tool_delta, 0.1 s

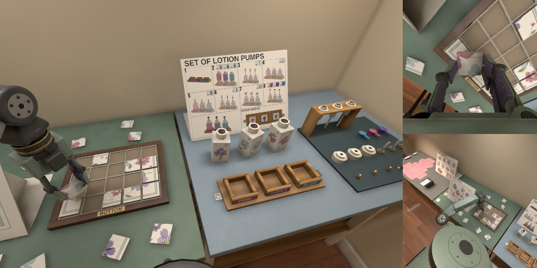R -338 423 265, 0 100 -1, 44 1 90, 47. Base. Camera 513, 0 68 74, 100 0 0

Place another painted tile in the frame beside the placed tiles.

R499551514499500467496 B500500500
